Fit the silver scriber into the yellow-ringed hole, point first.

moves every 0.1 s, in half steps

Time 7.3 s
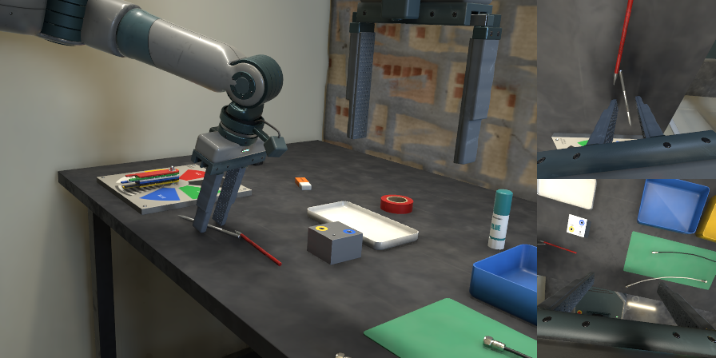C516 R539529395500600500566500425128e547471310 L478582470473594522438500421036e417495478

L498498498500500500464
hold
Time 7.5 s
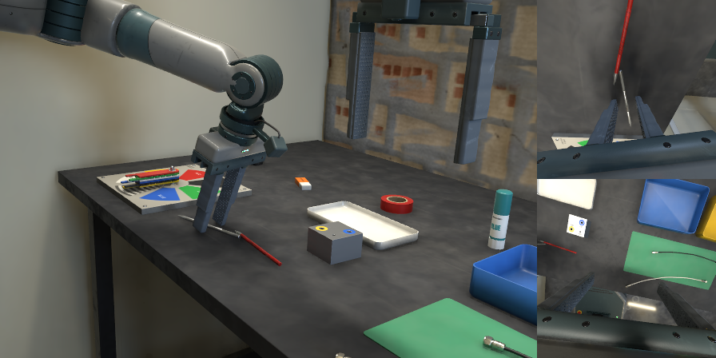C516 R539529395500600500566500425128e547471310 L478582470473594522438500421027e417495478

hold
hold
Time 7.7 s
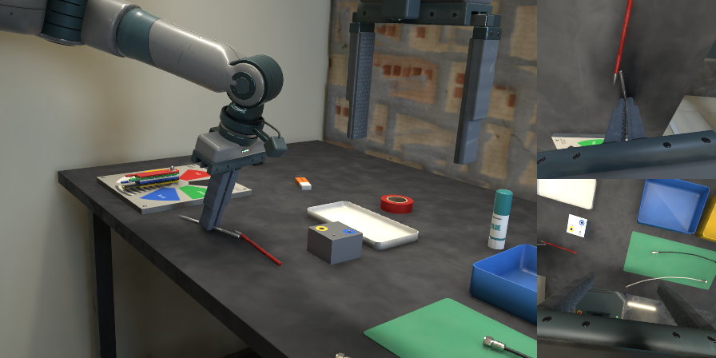C516 R539529395500600500566500425128e547471310 L478582470473594521438500421004e417495478

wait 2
L498480500495500493500
L500460498489500487500
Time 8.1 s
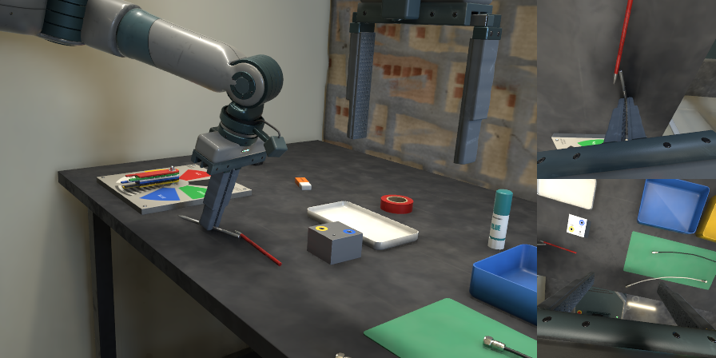C516 R539529395500600500566500425128e547471310 L478581470473594521438500421004e416494478

L509434495482500476500
L517416490477500470500
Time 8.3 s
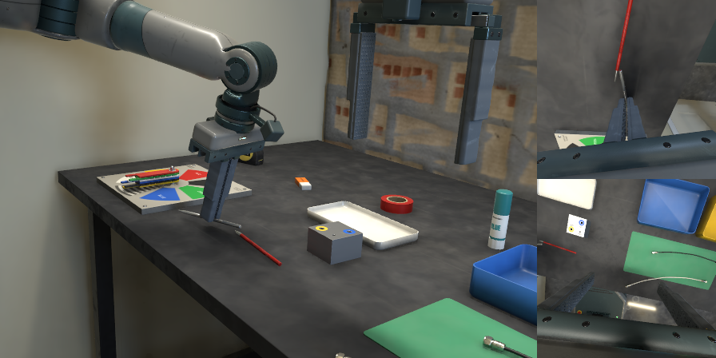C516 R540529395500600500566500425128e547471310 L478577470479596517438500421004e412492481

L528408485473500465500e439468530
L538410480471500463500e445474525
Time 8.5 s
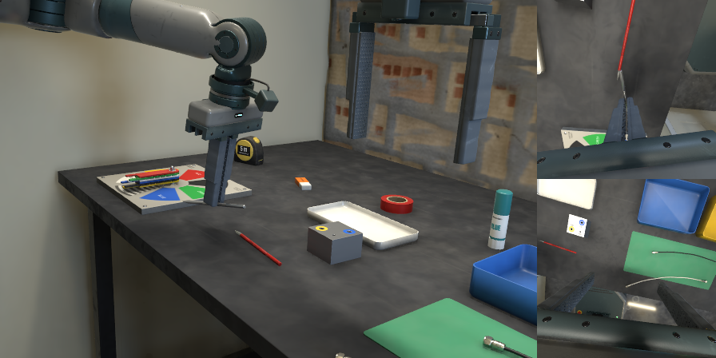C516 R539529395500600500566500425128e547471310 L480569469489599510438501421004e407489484

L549416473469500463500e458484518
L557424469469500463500e462492514
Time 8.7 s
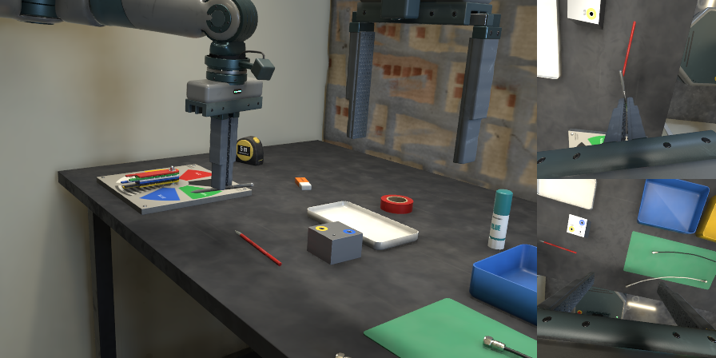C516 R539529395500600500566500425128e547471310 L484562467499600501438500421004e402487486

L564430466469500463500e473506509
L570436465472500461500e481514506
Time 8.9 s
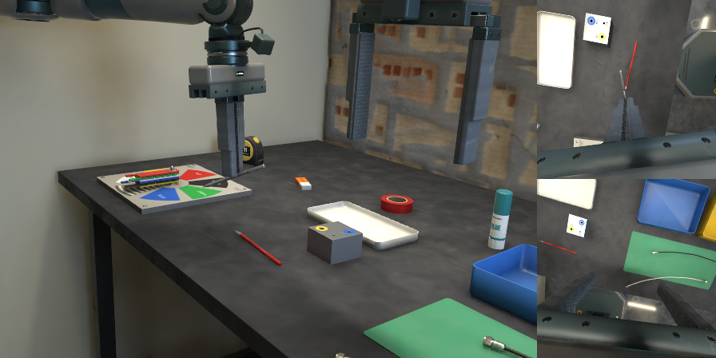C516 R539529395500600500566500425128e547471310 L489556464509599492438500421004e400487487

L574444461472500461500e490524503
L574454461472500461500e494530501
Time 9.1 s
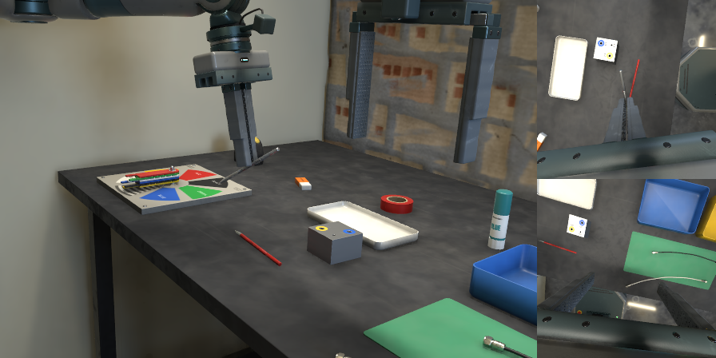C516 R539529395500600500566500425128e547471310 L496552461520597484438500421004e398488487

L576460461470500461500e496538500
L574464461470500461500e498544498
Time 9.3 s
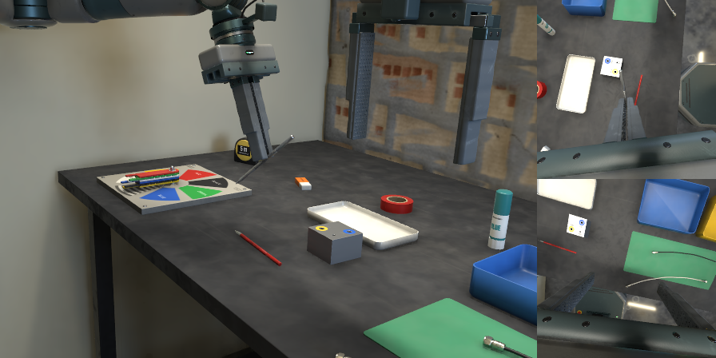C516 R539529395500600500566500425128e547471310 L502548458530592476438500421004e398491487

L574472461470500461500e498552496
L570480463472500461500e501558494
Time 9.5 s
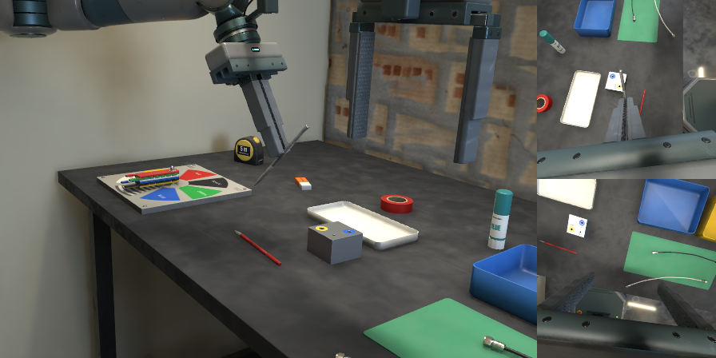C516 R539529395500600500566500425128e547471310 L508546455540586468438500422004e397494487

L566488466472498461500
L561494470472498461500
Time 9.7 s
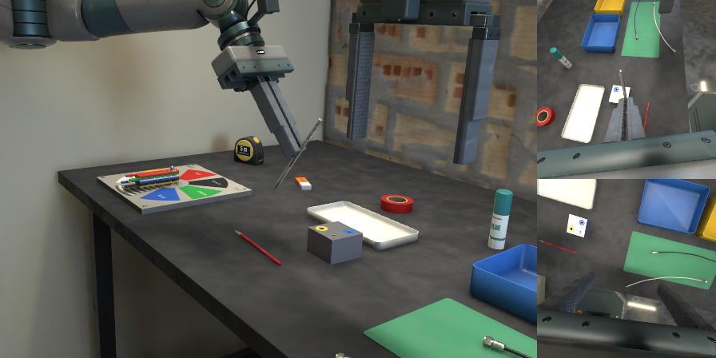C516 R539529395500600500566500425128e547471310 L514545452549579462438500422004e397499487

L553500475470500461500
L544506478470500461500
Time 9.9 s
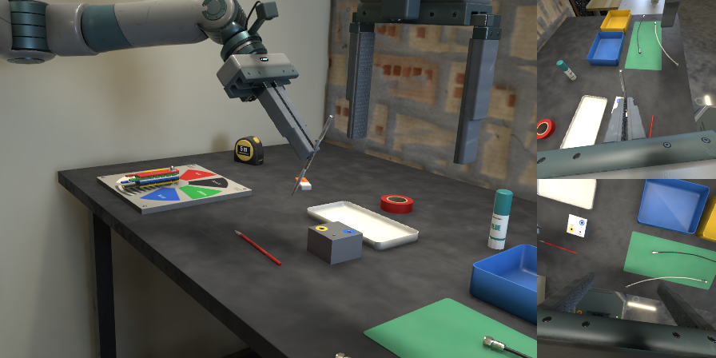C516 R539529395500600500566500425128e547471310 L519545449557569455438500421004e396506486

L534514485470500461500
L523520490472498461500
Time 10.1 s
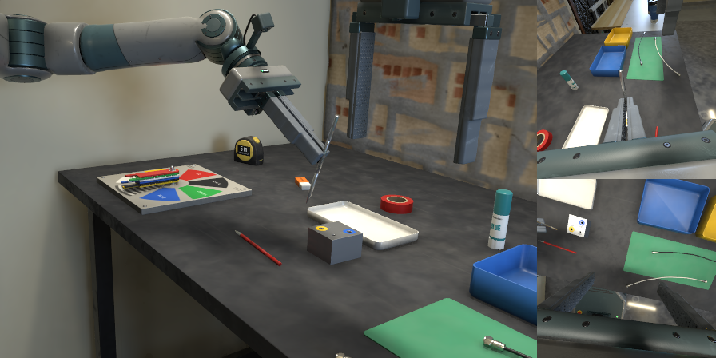C516 R539529395500600500566500425128e547471310 L522546448563559449438500422004e395514484

L510522499473498465500
L502522504477498470500
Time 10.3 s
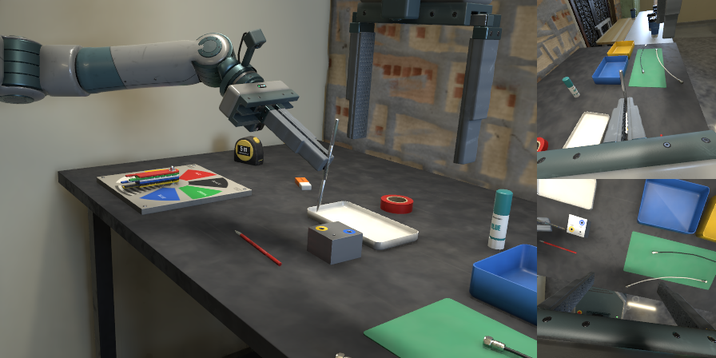C516 R539529395500600500566500425128e547471310 L524548448569547445438500421004e392522482

L495518506482498478500
L494514503489498485500
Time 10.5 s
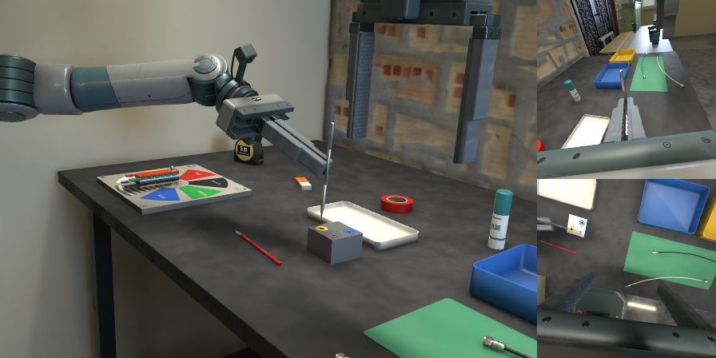C516 R539529395500600500566500425128e547471310 L524550448572539443438500421004e390529480

L496506502495500491500
hold
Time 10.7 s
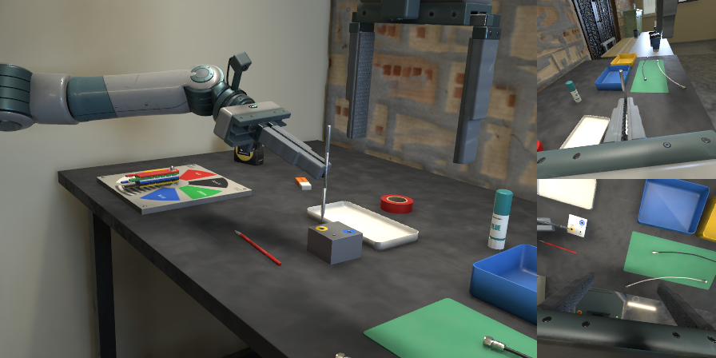C516 R539529395500600500566500425128e547471310 L523551449574535443439500421004e389532479

L498498498498500498500
L498498498
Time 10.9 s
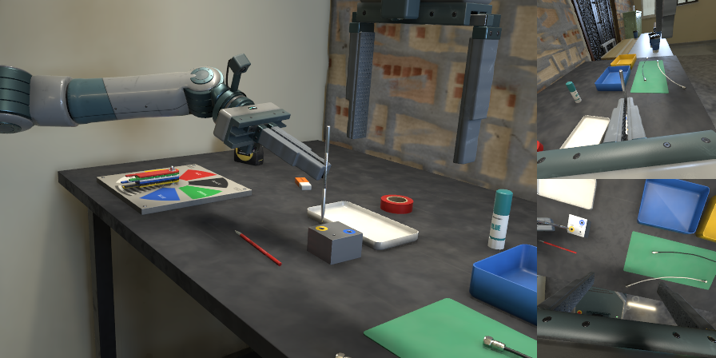C516 R539529395500600500566500425128e547471310 L523551449574535442439500421004e389532479

hold
hold
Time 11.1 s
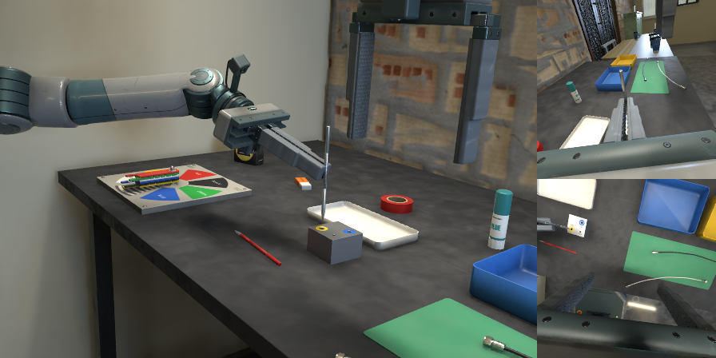C516 R539529395500600500566500425128e547471310 L523551449574534442439500421004e389532479

L498502500
L498508500e506498499
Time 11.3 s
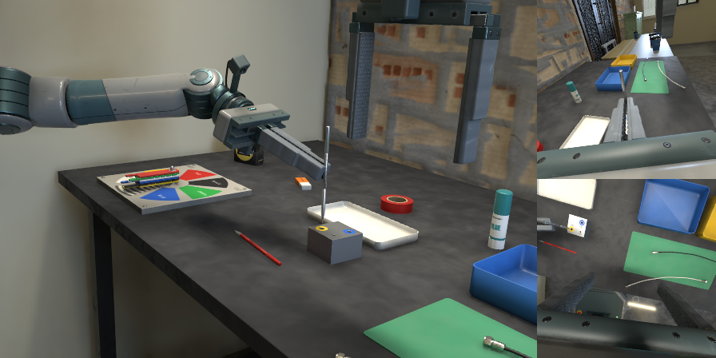C516 R539529395500600500566500425128e547471310 L523551449574534442439500421004e388532479

L498514500e506500499
L498518500e506504497
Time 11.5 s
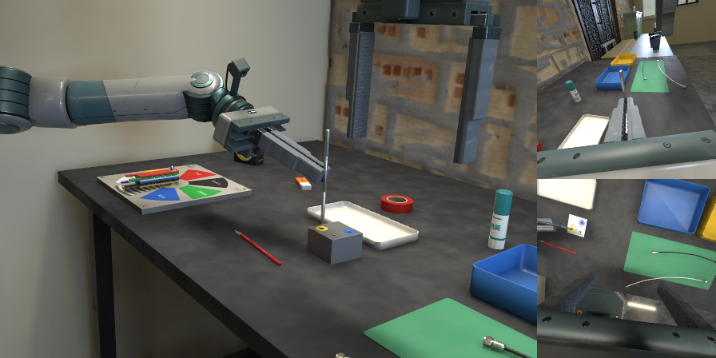C516 R539529395500600500566500425128e547471310 L523553449574534442439500421004e388532479

L498520500e507512493
L498522498
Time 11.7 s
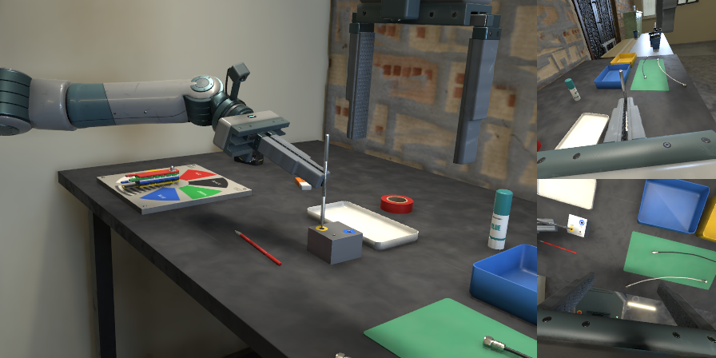C516 R539529395500600500566500425128e547471310 L523554449574534442439500421004e388533479

L498524498
L498526498
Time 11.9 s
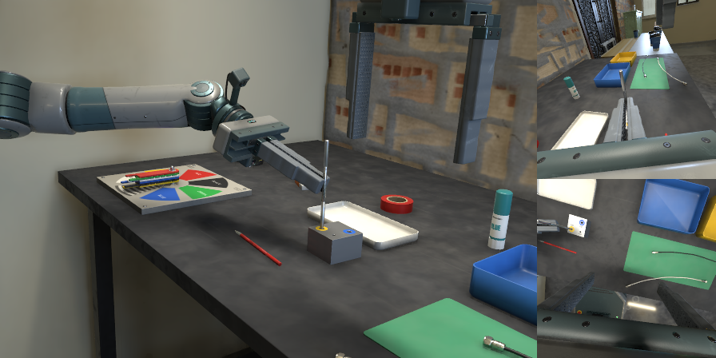C516 R539529395500600500566500425128e547471310 L523557449574534442439500421004e388534478

L498526498
L498522498
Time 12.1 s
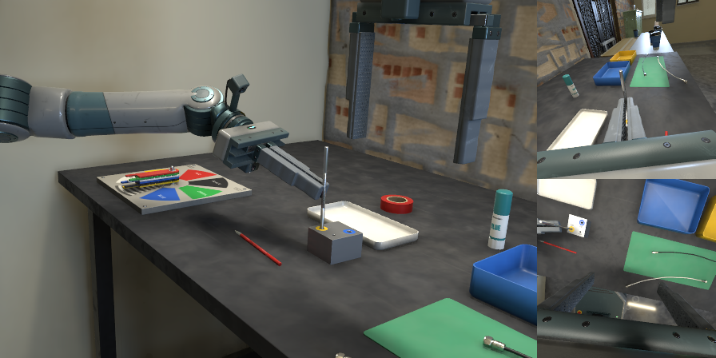C516 R539529395500600500566500425128e547471310 L523559449574534442439500421004e389536477

L498518498
L498514498
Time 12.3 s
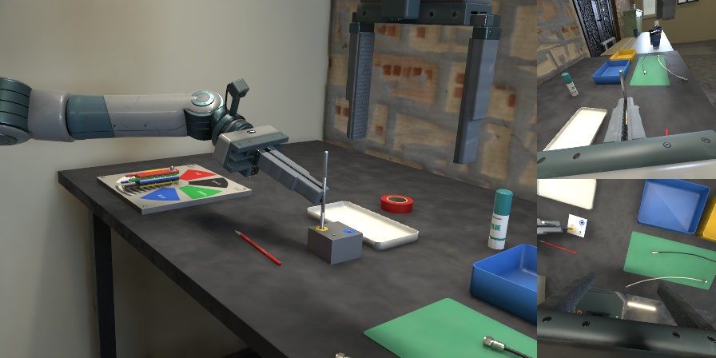C516 R539529395500600500566500425128e547471310 L523561449574534442439500421004e389537477

L498510498
L498508498
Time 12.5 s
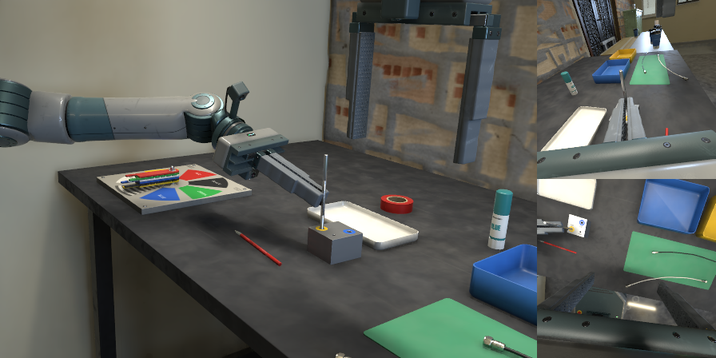C516 R539529395500600500566500425128e547471310 L523562449574534442439500421004e389537476

hold
hold
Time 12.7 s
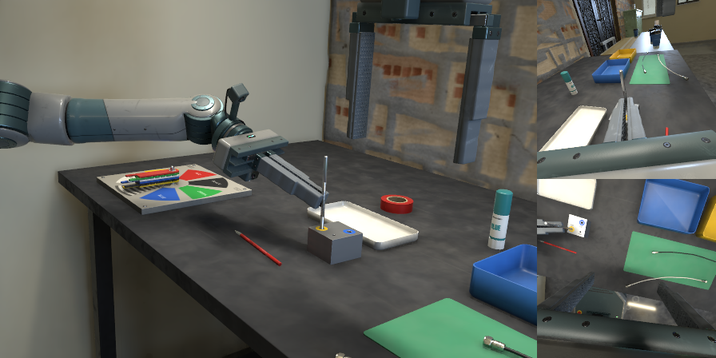C516 R539529395500600500566500425128e547471310 L523562449574534442439500421004e389538476

hold
L498500500500500502531
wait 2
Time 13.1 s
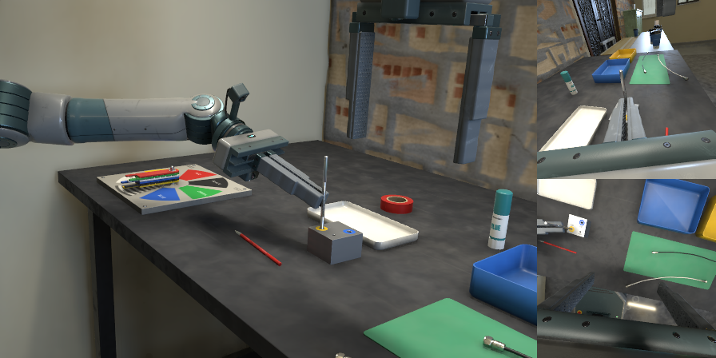C516 R539529395500600500566500425128e547471310 L523562449574534442439500421004e389538476

hold
L498500498
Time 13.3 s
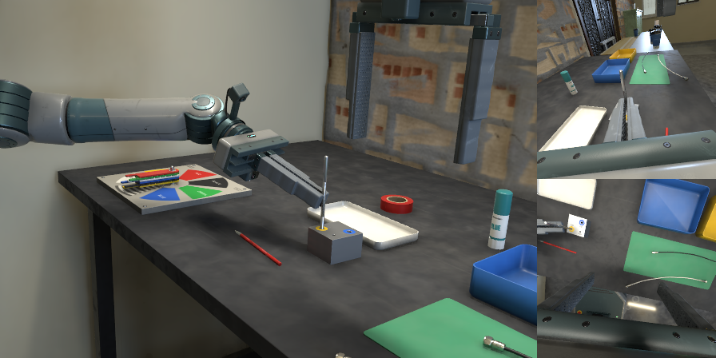C516 R539529395500600500566500425128e547471310 L523562449574534442439499421013e389538476

hold
hold
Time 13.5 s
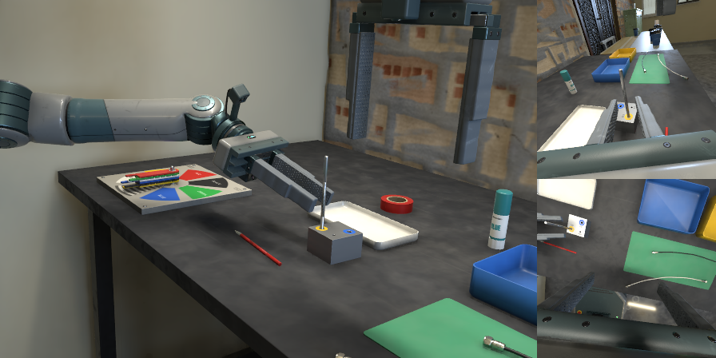C516 R539529395500600500566500425128e547471310 L523563449574535442439499421035e389538476

hold
L494494503500500500524
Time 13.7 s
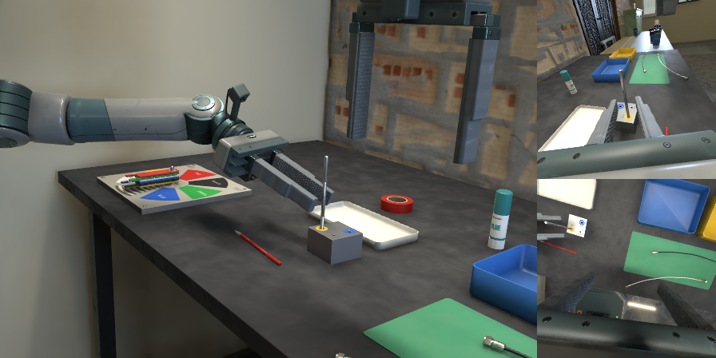C516 R539529395500600500566500425128e547471310 L523562449574535442439499421050e389538476

L485490511
L468476523
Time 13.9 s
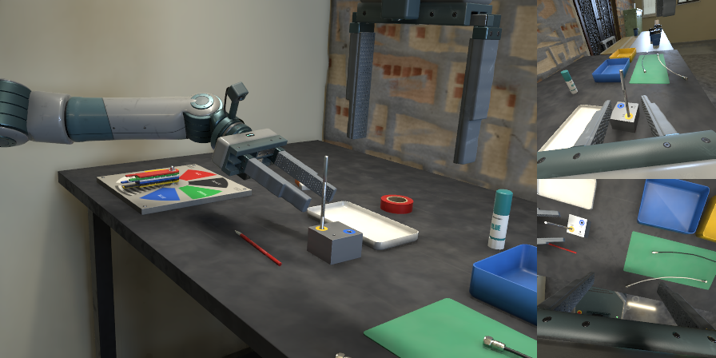C516 R539529395500600500566500425128e547471310 L522562450574535442439499421059e388537476

L444458539
L431436549e443466531
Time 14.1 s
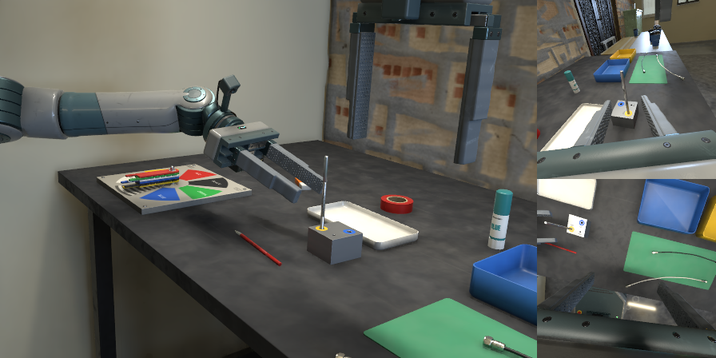C516 R539529395500600500566500425128e547471310 L518558453574535443439499421059e385536478

L428418553e440454534
L437412544
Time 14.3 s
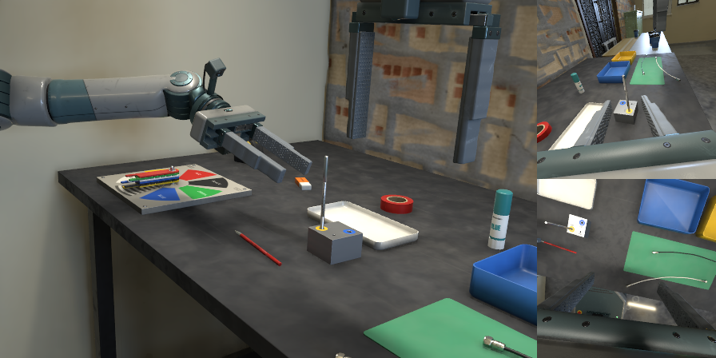C516 R539529395500600500566500425128e547471310 L512551458574535443439499421059e379532481

L452420534500502500500
L470440521
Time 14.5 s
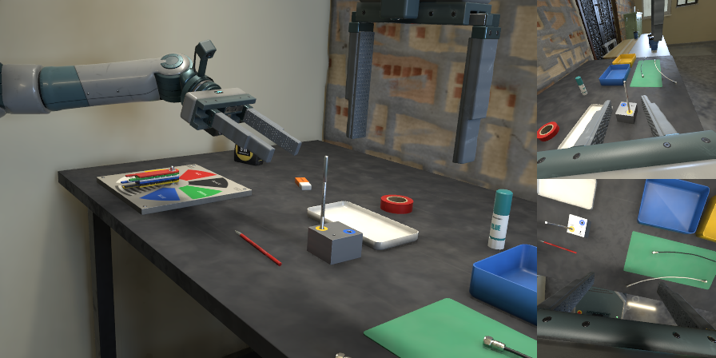C516 R539529395500600500566500425128e547471310 L508545461574535443439499421059e375529483

L485464511
hold
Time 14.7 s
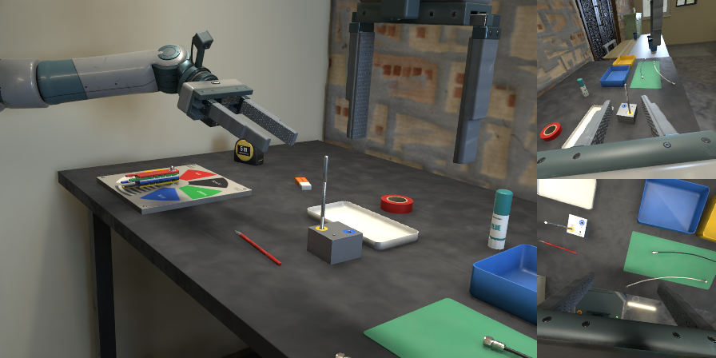C516 R539529395500600500566500425128e547471310 L507542462574535442439499421059e374527484

hold
hold
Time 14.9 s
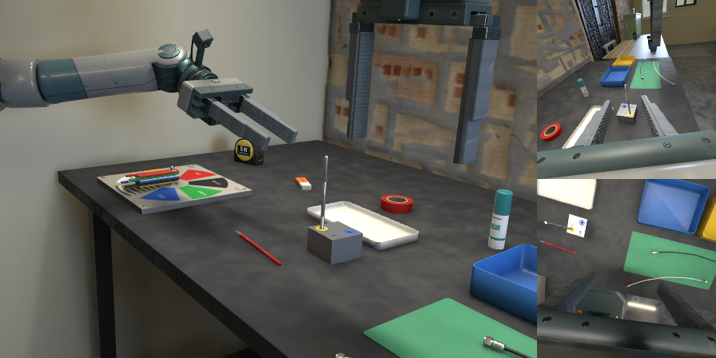C516 R539529395500600500566500425128e547471310 L507542462574535442439499421059e374527484

hold
hold
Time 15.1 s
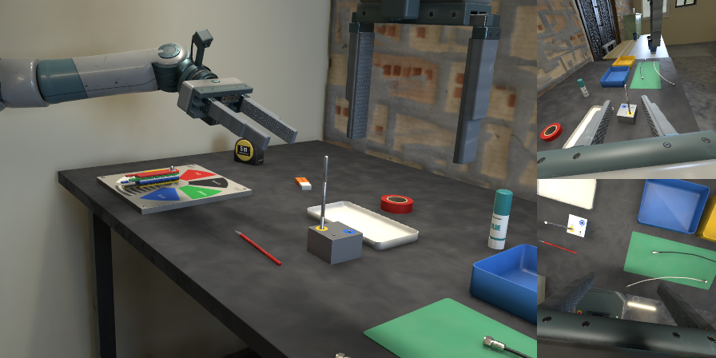C516 R539529395500600500566500425128e547471310 L507542462574535442438499421059e374527484

hold
hold
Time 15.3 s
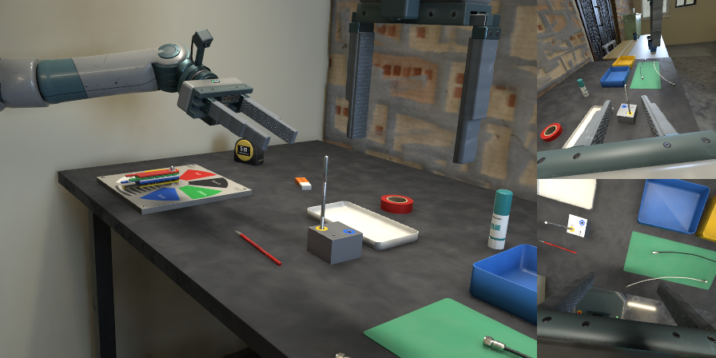C516 R539529395500600500566500425128e547471310 L507542462574535442438499421059e374527484

hold
hold
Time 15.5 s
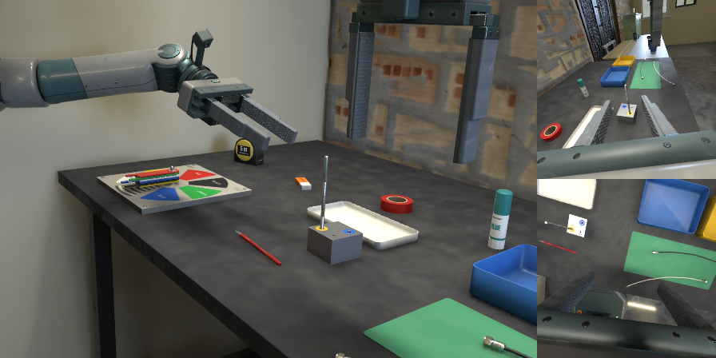C516 R539529395500600500566500425128e547471310 L507542462574535442438499421059e374527484

hold
hold
hold
hold
hold
hold
hold
hold
L498498498
done
